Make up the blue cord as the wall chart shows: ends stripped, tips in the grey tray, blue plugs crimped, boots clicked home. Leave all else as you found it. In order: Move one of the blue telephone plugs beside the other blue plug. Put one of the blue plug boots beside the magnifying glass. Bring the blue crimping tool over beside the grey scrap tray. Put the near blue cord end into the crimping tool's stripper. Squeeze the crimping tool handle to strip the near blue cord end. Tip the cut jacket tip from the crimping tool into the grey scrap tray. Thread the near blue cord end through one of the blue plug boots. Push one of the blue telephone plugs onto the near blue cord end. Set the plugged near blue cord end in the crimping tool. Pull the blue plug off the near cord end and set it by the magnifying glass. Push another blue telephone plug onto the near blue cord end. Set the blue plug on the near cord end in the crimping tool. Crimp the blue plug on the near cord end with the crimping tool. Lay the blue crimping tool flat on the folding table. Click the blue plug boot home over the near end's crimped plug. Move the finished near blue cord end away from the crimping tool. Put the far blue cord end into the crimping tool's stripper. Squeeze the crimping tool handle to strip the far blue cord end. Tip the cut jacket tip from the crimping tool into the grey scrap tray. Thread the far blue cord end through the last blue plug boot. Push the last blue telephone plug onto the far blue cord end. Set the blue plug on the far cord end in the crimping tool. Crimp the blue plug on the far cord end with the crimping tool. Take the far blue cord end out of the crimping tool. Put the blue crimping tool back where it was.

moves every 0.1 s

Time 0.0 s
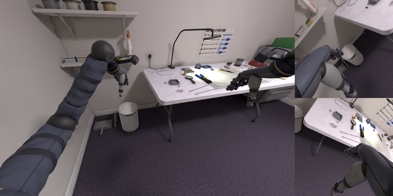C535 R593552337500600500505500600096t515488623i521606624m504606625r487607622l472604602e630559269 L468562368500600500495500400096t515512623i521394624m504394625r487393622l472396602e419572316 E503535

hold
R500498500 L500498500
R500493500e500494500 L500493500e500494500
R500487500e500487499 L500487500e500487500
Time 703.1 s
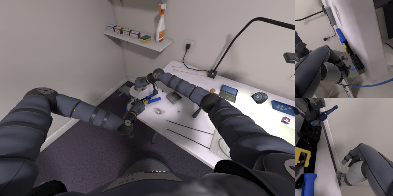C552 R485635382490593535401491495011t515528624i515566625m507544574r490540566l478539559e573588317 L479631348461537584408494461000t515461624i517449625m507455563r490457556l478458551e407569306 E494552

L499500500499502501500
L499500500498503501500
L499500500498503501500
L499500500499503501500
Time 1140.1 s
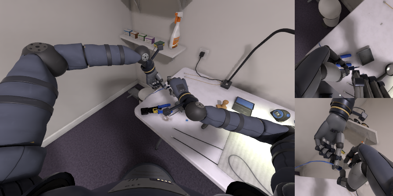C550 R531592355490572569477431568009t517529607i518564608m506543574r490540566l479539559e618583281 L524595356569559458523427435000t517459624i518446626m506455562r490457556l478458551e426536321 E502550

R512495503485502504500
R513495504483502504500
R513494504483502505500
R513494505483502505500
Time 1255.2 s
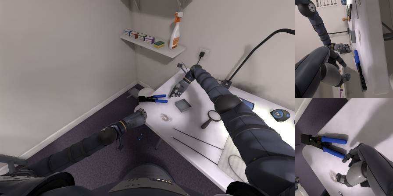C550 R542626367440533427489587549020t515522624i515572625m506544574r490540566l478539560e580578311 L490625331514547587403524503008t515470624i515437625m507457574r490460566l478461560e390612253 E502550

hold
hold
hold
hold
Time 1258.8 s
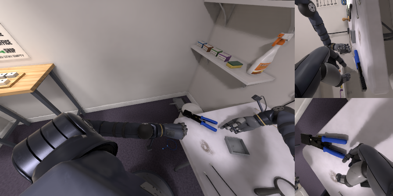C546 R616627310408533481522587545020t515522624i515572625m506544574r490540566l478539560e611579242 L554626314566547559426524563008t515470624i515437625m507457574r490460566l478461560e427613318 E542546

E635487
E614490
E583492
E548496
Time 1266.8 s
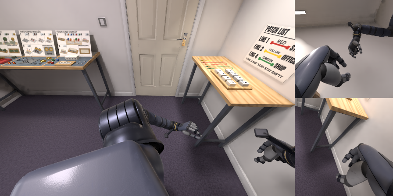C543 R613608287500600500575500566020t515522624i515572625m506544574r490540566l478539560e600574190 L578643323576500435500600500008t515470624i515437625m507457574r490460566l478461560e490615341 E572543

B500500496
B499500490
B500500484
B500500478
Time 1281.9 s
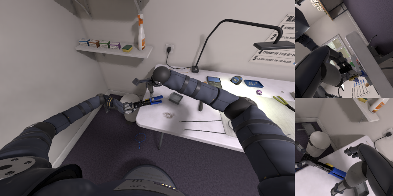C549 R504606360500600500475500597096t515487623i521606624m504606626r487607622l472604602e584573305 L478633353590517540461493592013t516469624i525441625m506441625r490457555l478458551e392596291 E509549

L500499500516503507500
L500500500516503507500
L499500500517503507500
L499500500517502507500e492490499
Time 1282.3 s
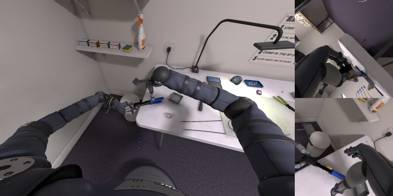C549 R504606360500600500475500597096t515487623i521606624m504606626r487607622l472604602e584573305 L478633353590517540467467588013t516469624i525441625m506441625r490457555l478458551e389593291 E509549

L500500500516502507500
L500501499516503507500
L500502499516503506500
L499501500517503506500
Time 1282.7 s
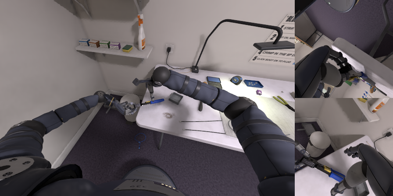C549 R504606360500600500475500597096t515487623i521606624m504606626r487607622l472604602e584573305 L478634353590515540475443578013t515469624i525441625m506441625r490457555l478458551e386590290 E509549

L500502499517503506500
L500502499516502506500
L499502499516502506500
L499503500517502506500
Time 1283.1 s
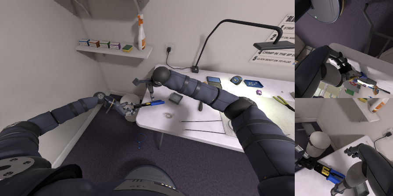C549 R504606360500600500475500597096t515487623i521606624m504606626r487607622l472604602e584573305 L478635353591513540484423562013t514468624i525441625m506440625r490457555l478458551e384589288 E509549

L500503500517502506500
L500503500517502506500
L500503500517501505500
L500504499517501505500t504471488i496515494m499516492
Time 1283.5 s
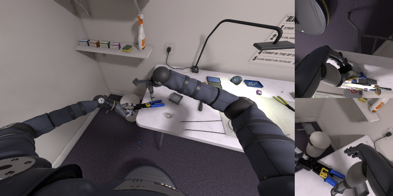C549 R504606360500600500475500597096t515487623i521606624m504606626r487607622l472604602e584573305 L478636353591510541493409540013t513468624i525441625m506440625r490457555l478458551e382587286 E509549

L499505499517501505500
L499505500517501505500
L500505500517501504500
L500507499515501502500
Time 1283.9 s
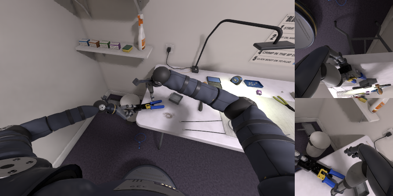C549 R504606360500600500475500597096t515487623i521606624m504606626r487607622l472604602e584573305 L478639353591506541500401515013t513468624i523441625m507440625r490457555l478458551e380587283 E509549

L500508499513501501500
L500508500511500500500
L500506500508499499500
L500505500504499499500
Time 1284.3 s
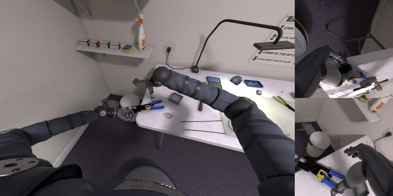C549 R504606360500600500475500597096t515487623i521606624m504606626r487607622l472604602e584573305 L478642353591500541499400500013t514468624i523441625m507440625r490457555l478458551e380589281 E509549

L500503500502500499500
hold
hold
hold
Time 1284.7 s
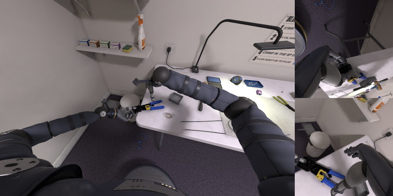C549 R504606360500600500475500597096t515487623i521606624m504606626r487607622l472604602e584573305 L478642353591499541499400500013t515468624i523441625m507441625r490457555l478458551e380590280 E509549

R499515498t500509501i500492501m500492499r500492500l500494503
R497531496500501500500i500488501m500488499r500488500l500491505
R496538495500502500500t500508501i500492501m500488500r500489500l500491504
R495537496t500506501i500496500r500496500
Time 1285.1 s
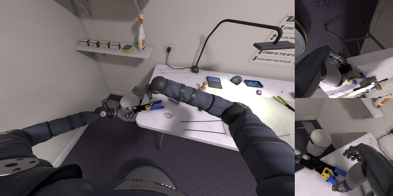C549 R502619358500600500477500597082t515497624i521595626m504594625r487595622l472594607e583579304 L478642353591499541499400500013t515468624i523441625m507441625r490457555l478458551e380590280 E509549

R496536496500501500500m500499501r500497500
R497535496500501500500t500505500i500498500m500501500e497516494
R498530497t500499500i500501500m500499500e498512495
R499523498t500502500i500499500m500497500e499510496 Lt504471488
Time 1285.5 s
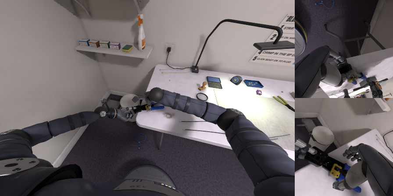C549 R501633357500600500478500597077t515501625i521593626m504593625r488593622l472593607e581586301 L478642353591499541499400500013t515468624i523441625m507441625r490457555l478458551e380590281 E509549

R500519499t500500499m500499500e499509496
R500518500t500503500e499508496
R500511500t500499500
Rt500499500l501498501
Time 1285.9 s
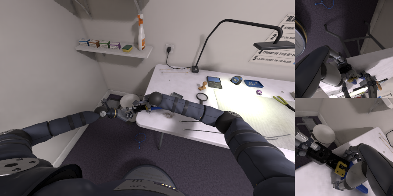C549 R501639357500600500478500597075t515502625i521592626m504592625r488593622l472593608e581589300 L478642353591499541499400500013t515468624i523441625m507441625r490457555l478458551e380590281 E509549

hold
R500500500l501500500
Rt500504500i500497500m500496500r500496500l500494501
Rt500505500i500496500m500495500l500493501
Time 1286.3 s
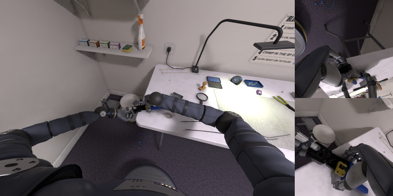C549 R501639357500600500478500597071t515504624i521590626m504590625r488591622l473588609e581589300 L478642353591499541499400500013t515468624i523441625m507441625r490457555l478458551e380590281 E509549

Rt500505500i500496500m500495500r500495500l499493501
Rt500504500i500496500m500495500r500501500l500495500
Rt500504500i500496500m500495500l500496500
Rt500504500i500496500m500495500l500496500
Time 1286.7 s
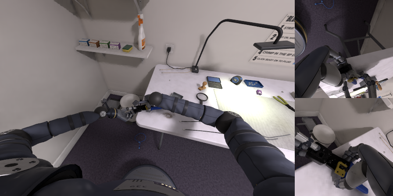C549 R501639357500600500478500597060t515509624i521585626m504584625r487591622l473581609e581589300 L478642353591499541499400500013t515468624i523441625m507441625r490457555l478458551e380590281 E509549

Rt500504500i500496500m500495500l500496500
Rt500504500i500496500m500499500l500496500
Rt500504500i500495500m500501500l500496500
Rt500504500i500495500m500501500l500496500
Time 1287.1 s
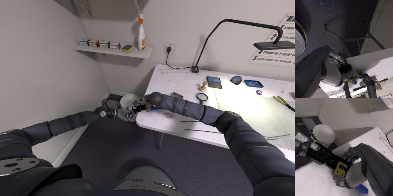C549 R501639357500600500478500597053t515514624i521580626m504583626r487592622l472576609e581589300 L478642353591499541499400500013t515468624i523441625m507441625r490457555l478458551e380590281 E509549

Rt500504500i501500500l500496500
Rt500504500l500496500
Rt500504500l500495500
Rt500499500i500499500l500503500
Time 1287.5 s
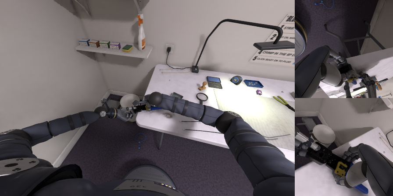C549 R501639357500600500478500597050t515517625i521581626m504583626r487592622l472570609e581589300 L478642353591499541499400500013t515468624i523441625m507441625r490457555l478458551e380590281 E509549

Rt501514498i499491499m500495499r500498500l500508500
Rt502529492i499483497m500491498r500496500
Rt504539486i499478495m500488497r500495500
Rt504535488i499478496m500489498r500494500
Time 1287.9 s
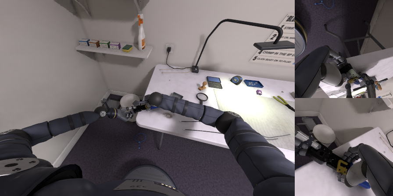C549 R501639357500600500478500597035t515529622i521578625m504580625r487588622l472578609e581589300 L478642353591499541499400500013t518469624i523440625m507443624r490457555l478458551e380590280 E509549

Rt504531488i499474494m500485497r500493500l500496500
Rm500485497r500493500l500495500 Lt500470488m499512495
Rt504530488i500474494r500493499
Rl500498500
Lt499470487m499512494
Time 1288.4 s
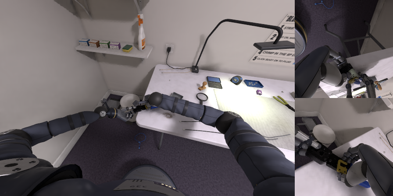C549 R501639357500600500477500597033t515527623i521575625m504577625r487584621l472573609e581589300 L478642353591499541499400500013t518469624i523440625m507443625r490457555l478458551e380590281 E509549

R500498499
R500497499 L500500500
hold
Lt498470487i498515494
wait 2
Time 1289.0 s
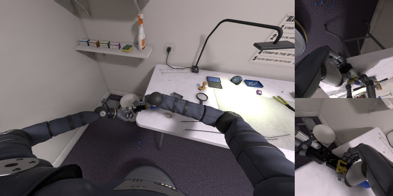C549 R501639357500600500478500597033t515527623i521575625m504577625r488583621l472573609e581589300 L478642353591499541499400500013t517469624i522440625m507443624r490457555l478458551e380590280 E509549

hold
Rt504532487i499476493m501488497r501494500 Lt497471487
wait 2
Lt498484495i500508497m499506497
Lt501500500i500500501m500501500
Lt500501500i500499500m500499500
Lt500502500i499498500m500497500
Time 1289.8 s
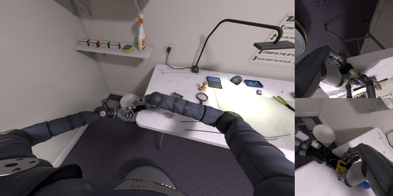C549 R501639357500600500478500597033t516527623i521575625m504576625r488583622l472573609e581589300 L477642353591499541499400500016t518471624i523439626m507442625r490457555l478458551e380590280 E509549

Lt500503500i499496500m500496500
R500499500 Lt499507500i500492500m500490500r500501502l500501501
Rt501532487 Lt498510500i501489499m500487500r501504504l501503503
Lt498506500m500489500r500501505l501502505
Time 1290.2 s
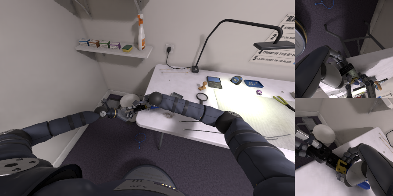C549 R501639357500600500478500597033t517527623i521575625m504576625r488582622l472573609e581589300 L478642353591499541499400500032t517478624i523431626m507432625r490459558l478460552e380590280 E509549

Lr500501503
Lr500499504l500500502
L498500499r500500504l500499503
L495500497
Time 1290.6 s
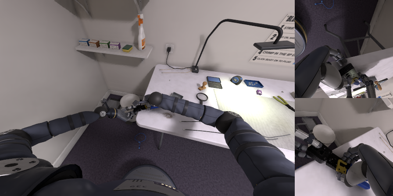C549 R501639357500600500478500597033t517527623i521575625m504576625r488582622l472573609e581589300 L478642353591499541499400500040t515481624i523426625m507426625r490459562l478461556e380590280 E509549

L489500495r500500502l500500502
L482500492
L474500488r500501501l500500501
Rt500532488 L465500484r500501501l501500501
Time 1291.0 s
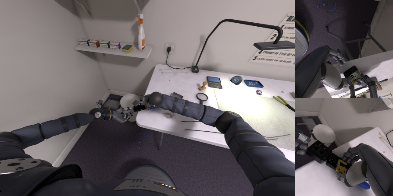C549 R501639357500600500478500597033t517527623i521575625m504576625r488582622l472573609e581589300 L470642349591499541499400500040t515481624i523426625m507426625r490459565l478460559e376586276 E509549

L469500486
L485500493
hold
L501500500
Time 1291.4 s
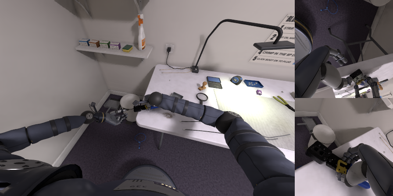C549 R501639357500600500478500597033t515527623i521575625m504576625r488582622l472573609e581589300 L462642346591499541499400499040t515481624i523426625m507426625r490460566l479461559e372582271 E509549

hold
R500496499
R499491499 L499499499
R500488500
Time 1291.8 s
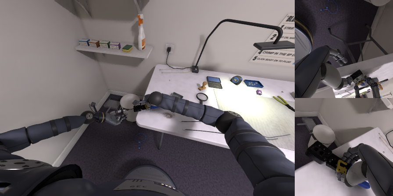C549 R501638357500600500478500597033t515527623i521575625m504576625r488582622l472573609e581588300 L462642346591499541499400499040t515481624i523426625m507426625r490460566l479461559e372581271 E509549

R502489499 L500500500
R508490497500502500500
R517493492500504500500
R525496488500506500500 L501499500
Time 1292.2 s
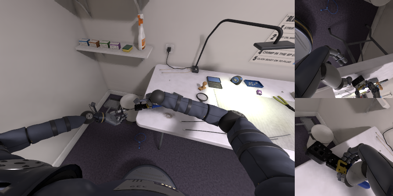C549 R505634355500600500481500598033t515527623i521575625m504576625r488582622l472573609e584587299 L462642346591499541499400500040t515481624i523426625m507426625r490460566l479461559e372582271 E509549

R528499486500507500500
R528500486500507500500e523500488
R527501486500506500500e523500487
R526501487500506500500e522500487
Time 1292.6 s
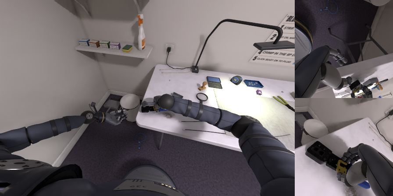C549 R517634349500600500491500600033t515527623i521575625m504576625r488582622l472573609e594588293 L462642346591499541499400499040t515481624i523426625m507426625r490460566l479461559e372582271 E509549

R526502487500506500500e520501486
R521503490500505500500e516501488
R511504494e508501493
R503506498e502502497
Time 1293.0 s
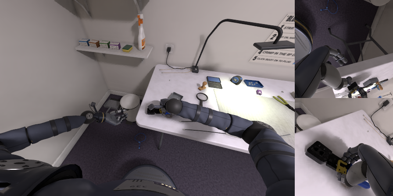C549 R525636345500600500497500600033t515527623i521575625m504576625r488582622l472573609e601589289 L462642346591499541499400499040t515481624i523426625m507426625r490460566l479461559e372582271 E509549

R500507500e499503499
R499506500e499502500
hold
hold
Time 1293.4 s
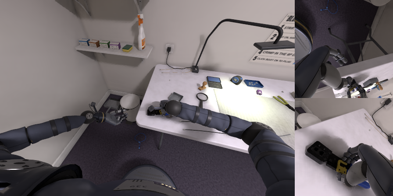C549 R525639345500600500497500600033t515527623i521575625m504576625r488582622l472573609e601590288 L462642346591499541499400500040t515481624i523426625m507426625r490460566l479461559e372581271 E509549

hold
R500500500t501517496i500488498m500494499r500497500
Rt500501500i500499500m500499500r500499500
Rt500499500i500502500m500501500r500502500l500502500
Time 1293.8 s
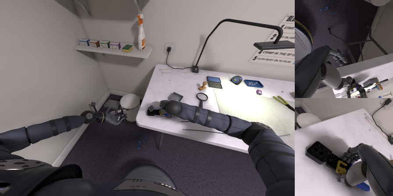C549 R525639345500600500497500600040t516521624i521577626m504578626r488584622l472573609e601590288 L462642346591499541499400500040t515481624i523426625m507426625r490460566l479461559e372581271 E509549

Rt500500499i500502499m500502499r500503500l500503500
Rt499501499i500502500m500503500r500503500l500505500
Rt499493500i500506500m500506500r500507500l501507500
Rt499482500i500516500m500516500r500514500l500516499
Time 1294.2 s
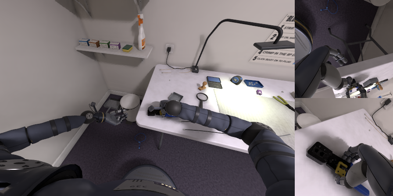C549 R525639345500600500497500600053t515515624i521583626m504584626r488591622l472581610e601590288 L462642346591499541499400499040t515481624i523426625m507426625r490460566l479461559e372581271 E509549

Rt499479499i500515499m500515499l500515498
Rt500488500i500506500m500507500r500505500
Rt500497500i499499500m500498500r500498500
Rt500502500r500495500
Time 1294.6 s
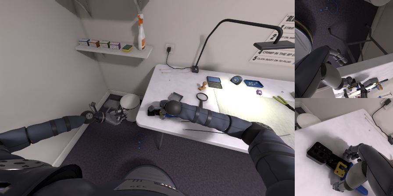C549 R525639345500600500497500600077t515500624i521593625m504593625r488598622l472594608e601590288 L462642346591499541499400499040t515481624i523426625m507426625r490460566l479461559e372581271 E509549

Rt500502500r500494500
Ri500499500
hold
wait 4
R501501500
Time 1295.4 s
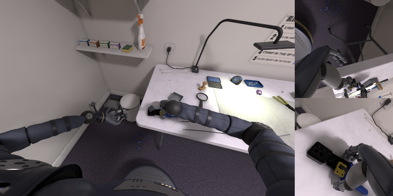C549 R525639345500600500497500600075t515502624i521592625m504592625r488593622l472594608e601590288 L462642346591499541499400499040t515481624i523426625m507426625r490460566l479461559e372581271 E509549

hold
hold
hold
R500490500 L496503496497495495500
R500479500 L493505493493490490500
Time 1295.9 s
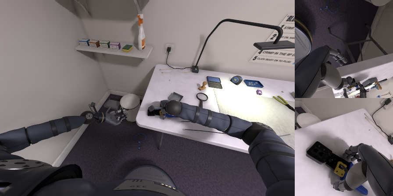C549 R525637345500600500497500600075t515502624i521592625m504592625r488593622l472594608e601589288 L461642345590497543496400501040t515481624i523426625m507426625r490460566l479461559e372582270 E509549

R500471499 L491507492492488489500
R503469498500499500500 L492507493492487489500
R520476493500494500500 L493508493491487489500
R539485486500489500500e541480473 L494508493491488489500
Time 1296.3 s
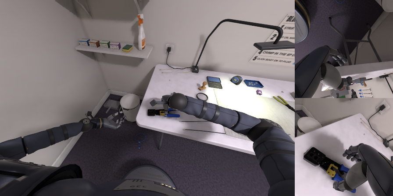C549 R529626344500600501494499600075t515502624i521592625m504592625r488593622l472594608e606584288 L457645343579489560478403512040t515481624i523426625m507426625r490460566l479461559e372585262 E509549

R547490478499486500500 L495508493491488490500
R546492472499486500500 L496509493491488490500
R542494468500486500500 L496510494491487490500
R539496465500486500500 L495511495491487490500
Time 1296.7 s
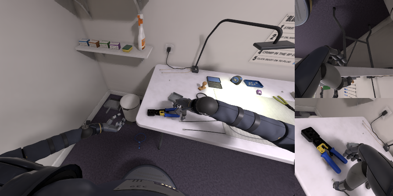C549 R548622332500600500473500596075t515502624i521592625m504592625r488593622l472594608e625575268 L454650341564488576461410519040t515481624i523426625m507426625r490460566l479461559e373591255 E509549

R537499463499486500500 L497510495491488490500
R536501462499486500500 L498510495490488490500
R535503460500486500500 L498511496490487491500
R533505459500486501500 L499511497490487491500
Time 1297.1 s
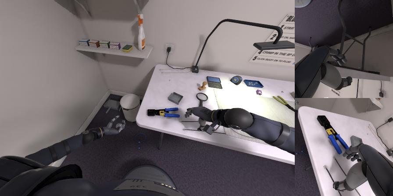C549 R564622316500600501453500588075t515502624i521592625m504592625r488593622l472594608e637564243 L452654339547491588444420522040t515481624i523426625m507426625r490460566l479461559e376596248 E509549

R531508458499486501500 L501511497490488491500
R530512458499486500500 L501511498490488491500
R528517459500486500500 L501512499489488491500
R526521460500486500500 L501511499489488491500
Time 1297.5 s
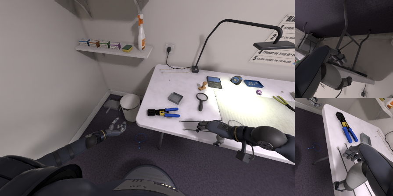C549 R577627297500600501435499576075t515502624i521592625m504592625r488593622l472594608e638551220 L452660339530501596429433522040t515481624i523426625m507426625r490460566l479461559e379601245 E509549

R523529463499486500500 L501511499489488491500
R518536468499486500500 L502511499489488492500
R511543477500486499500 L503511500488488492500
R506545486500487499500 L504511501488488492500
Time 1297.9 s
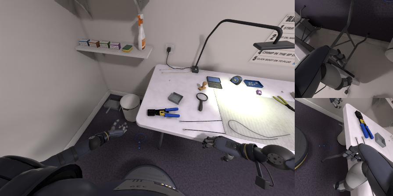C549 R585642284500600500421500562075t515502624i521592625m504592625r488593622l472594608e637547216 L452665339513515598418446519040t515481624i523426625m507426625r490460566l479461559e382604244 E509549

R502530493500491500500 L504511502488488492500
L504511501488489492500
L504510502488489492500
L504510502488489492500
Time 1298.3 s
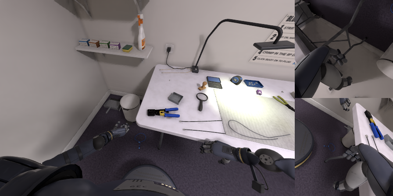C549 R586650282500600500417500555075t515502624i521592625m504592625r488593622l472594608e638551219 L453670339499532595409460512040t515481624i523426625m507426625r490460566l479461559e384607247 E509549

L504509503488489492500
L505509503487489492500
L506509504487489492500
R500500500 L506510504487490492500
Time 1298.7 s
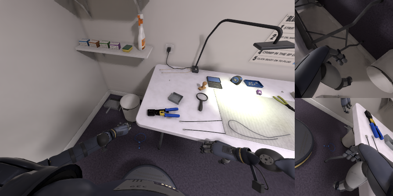C549 R585650282500600500417500555075t515502624i521592625m504592625r488593622l472594608e638551219 L455675340488550586404472502040t515481624i523426625m507426625r490460566l479461559e387609251 E509549

L505509504487490492500
L506508505486490493500
L507509505486490493500e507504514
L506509506486490493500e507505514
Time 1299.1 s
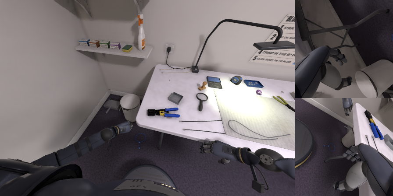C549 R586650282500600500417500555075t515502624i521592625m504592625r488593622l472594608e638551219 L457680342482567572402483492040t515481624i523426625m507426625r490460566l479461559e389611257 E509549

L506508505486491492500
L507508506486491492500
L507508507486491493500
L507508507486491493500
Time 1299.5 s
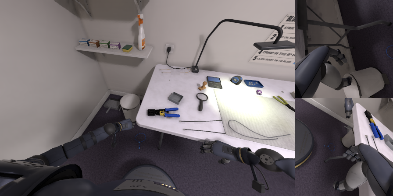C549 R586650282500600500417500555075t515502624i521592625m504592625r488593622l472594608e638551219 L460684344482583553402491481040t515481624i523426625m507426625r490460566l479461559e392612265 E509549

L507507507485491492500
L507507507485491492500
L507507508485492492500
L508507508486492492500
